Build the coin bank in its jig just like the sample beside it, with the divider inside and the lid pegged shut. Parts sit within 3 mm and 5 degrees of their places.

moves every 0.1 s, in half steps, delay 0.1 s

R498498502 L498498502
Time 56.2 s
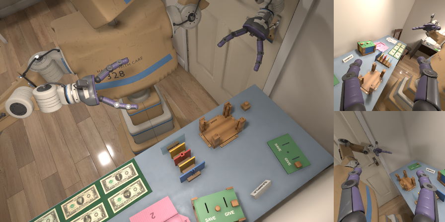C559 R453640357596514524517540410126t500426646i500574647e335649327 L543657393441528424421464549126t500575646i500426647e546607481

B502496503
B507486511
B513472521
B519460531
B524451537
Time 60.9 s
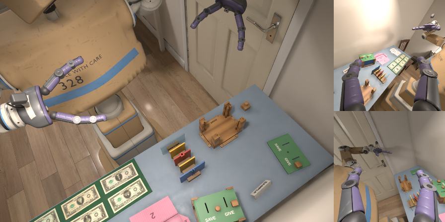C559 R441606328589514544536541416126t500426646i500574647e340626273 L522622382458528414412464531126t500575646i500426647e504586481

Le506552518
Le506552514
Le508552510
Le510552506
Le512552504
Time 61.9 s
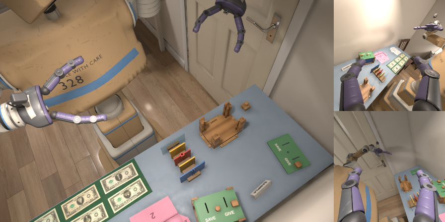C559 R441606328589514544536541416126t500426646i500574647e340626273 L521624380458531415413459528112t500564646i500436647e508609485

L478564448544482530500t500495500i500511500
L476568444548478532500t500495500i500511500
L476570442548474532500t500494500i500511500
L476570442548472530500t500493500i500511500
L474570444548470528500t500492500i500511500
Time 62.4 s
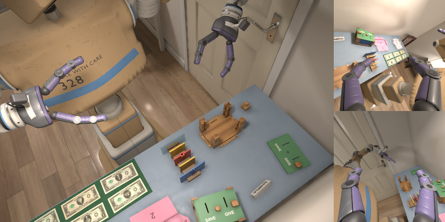C559 R441606328589514544535541416126t500426646i500574647e340626273 L516642366460551424427432493087t500555646i500452647e522610474

L474570442548468526500t500492500i500512500
L476568442546466524500t500492500i500512500
L474570440548462522500t500492500i500512500
L474570442546460520500t500492500i500512500e535524376
L476570442544458518500t500489500i500513500e523516376
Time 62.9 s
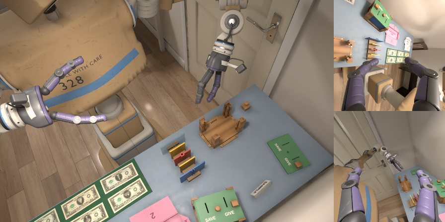C559 R441606328589514544535541416126t500426646i500574647e340626273 L511662351465572440454431445058t500543646i500468647e537619447

L476570442544458516500t500488500i500511500
L476570442542456514500t500488500i500506500e499516368
L474572440542454512500t500487500i500504500e489500368
R498498502 L474572442542452508500t500495499i500504499e479490372
L476570444540450506500t500492497i500514495e467494374
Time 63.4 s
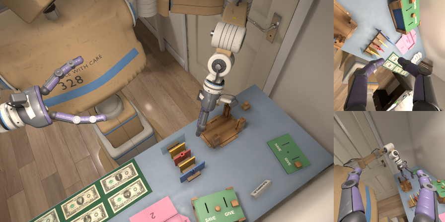C559 R441605328589514544535540416126t500426646i500574647e339625273 L506680337471586458488453413030t500528647i500481647e539623414

L476572440540448504500t500497499i500503499e451498370
L476572442536450500500t500490498i500511496e439500376
L476576442534448498500t500500501i500493502e425504378
L480576448530452496500t500500501i500498500
L484570458524460496500t500502502i500492503
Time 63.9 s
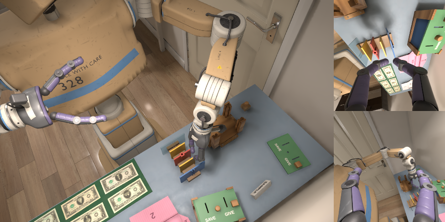C559 R441606327589514544535541416126t500426646i500574647e340626273 L499703320482597483535490407008t500516644i500491644e526622382

L488558476514476498500
L494538492504490498500
L500520502
Li500499500
hold
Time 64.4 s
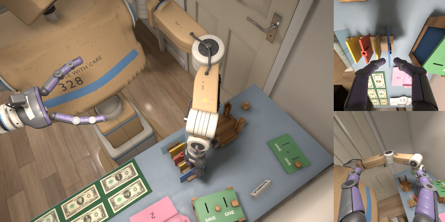C559 R441606327589514544536541416126t500426646i500574647e340625273 L497716314487599492552500415018t500518646i500484647e513628370

hold
hold
hold
L500496506
L498496508
L498496506
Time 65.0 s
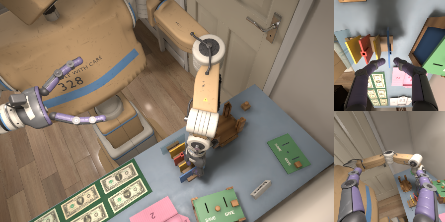C559 R441606327589514544536541416126t500426646i500574647e340626273 L497716314487599492552500415018t500518646i500483647e513628370

L500496504
hold
hold
L502510504
L502524504
L502534502
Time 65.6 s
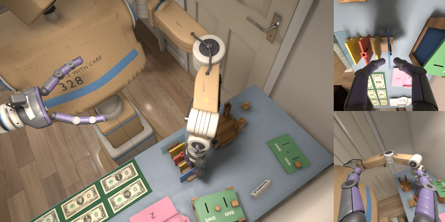C559 R441606327589514544536541416126t500426646i500574647e340626273 L497717315487599492552500415018t500518646i500483647e514629370

L504536502
L502530502
L500520504
L500510504
hold
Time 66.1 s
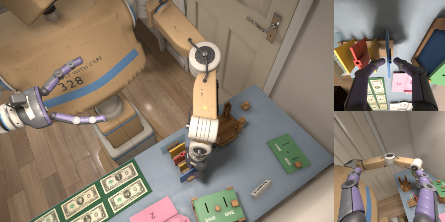C559 R441606327589514544536541416126t500426646i500574647e340625273 L498725314487599492552500415018t500518646i500483647e511633369

hold
hold
Lt500494500i500505500
hold
Lt500494500i500505500
Lt500494500i500506500
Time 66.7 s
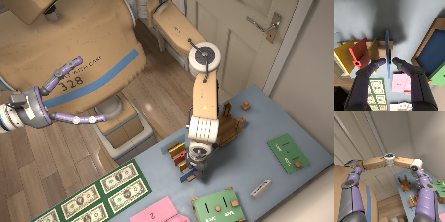C559 R441606327589514544536541416126t500426646i500574647e340626273 L498726314487599492552500415011t500514646i500486647e511634369

Lt500494500i500506500
Lt500495498i500507497
Lt500488493i500520490
Lt500480488i500530482
Lt500478487i500532480
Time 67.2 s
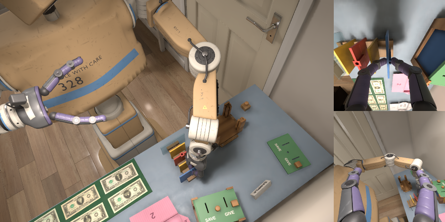C559 R441606327589514544536541416126t500426646i500574647e340626273 L498726314487599492552500415005t500510646i500489647e511634369

Lt500478488
hold
hold
hold
L498480504
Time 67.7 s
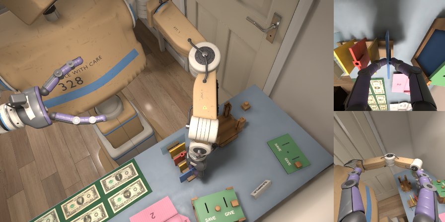C559 R441606327589514544536541416126t500426646i500574647e340626273 L498726314487599492552500415003t500509645i500489646e511634369

L498458504
L500428504
L502406504e518440502
L502390506500498502500e520420504
L502392510502492502500e514414506
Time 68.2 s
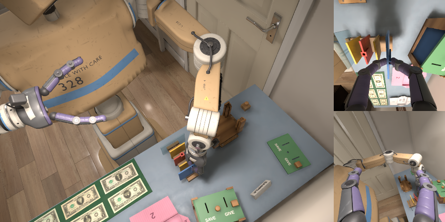C559 R441606327589514544536541416126t500426646i500574647e340625273 L498712314487599491552499415003t500509645i500489646e515626371

L512416522504470504500e522430518
L520448532506448506500e524452528
L524476540508436508500
L524492540506434508500e532496538
L524500540506436508500e530502538
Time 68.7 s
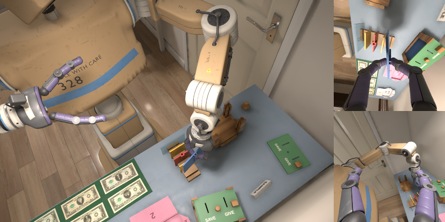C559 R441606327589514544536540416126t500426646i500574647e340625273 L502695320487599490577504436003t500509645i500489646e522611377

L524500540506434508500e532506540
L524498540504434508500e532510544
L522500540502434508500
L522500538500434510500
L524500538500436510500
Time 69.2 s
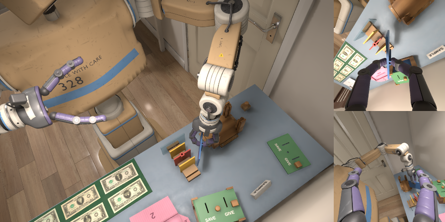C559 R441606327589514544536541416126t500426646i500574647e340626273 L508695329487598486599512491003t500509645i500489646e531612390

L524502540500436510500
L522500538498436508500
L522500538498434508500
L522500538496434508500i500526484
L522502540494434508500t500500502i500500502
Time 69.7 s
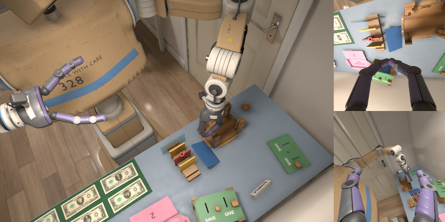C559 R441606328589514544536541416126t500426646i500574647e340626273 L515696339490597477586520547000t500505644i500495644e537617404

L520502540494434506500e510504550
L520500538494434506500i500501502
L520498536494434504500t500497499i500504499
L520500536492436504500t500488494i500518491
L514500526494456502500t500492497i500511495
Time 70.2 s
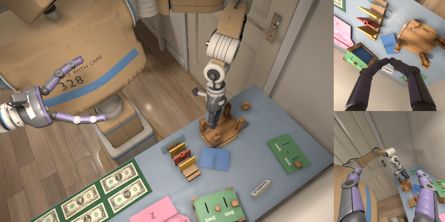C559 R441606328589514544536540416126t500426646i500574647e340626273 L521696348501595468543528586000t500506646i500493647e540619418

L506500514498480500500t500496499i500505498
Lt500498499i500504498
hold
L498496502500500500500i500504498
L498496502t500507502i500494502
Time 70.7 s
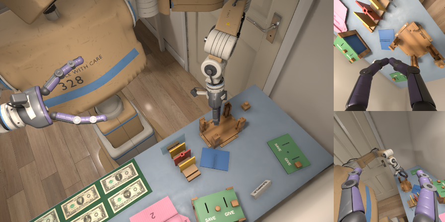C559 R441606328589514544536541416126t500426646i500574647e340626273 L523697351507594467525530592000t500506646i500493647e540620421

Lt500528507i500472507
Lt500550505i500451505
Lt500557498i500447500
Lt500539495i500461496
Lt500522494i500473493
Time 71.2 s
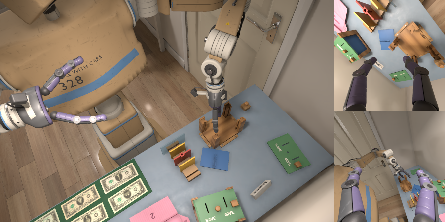C559 R441606328589514544536541416126t500426646i500574647e340626273 L523697352507594467525530592065t500542653i500461654e540619422

Lt500509497i500486495
Lt500505498
Lt500503499
Lt500500499i500502500
L498498498502506500500t500487500i500512500
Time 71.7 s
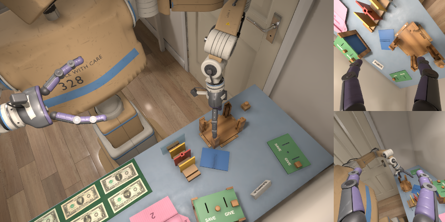C559 R441606328589514544536541416126t500426646i500574647e340626273 L523697352507594467525530592126t500575646i500426646e540619422

L498500496504518502500i500512500
L498502490508532504500t500488500i500511500
L496504484512546504500t500493500i500511500
L496506478516556504500t500495500i500511500
L494510476518560504500t500495500i500511500
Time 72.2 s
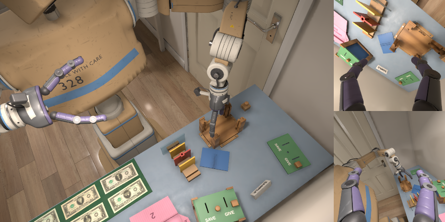C559 R441606328589514544535541416126t500426646i500574647e340626273 L523698349498596472544526586102t500560646i500441647e540619418

L494512476518562502500t500495499i500511499e483478424
L494516478518564498500t500493500i500511495e477472412
L494518476518564494500t500492500i500512490e469478408
L492522476516564494500t500492500i500513485e459486406
L494526478516562492500t500492496i500512488e451492408
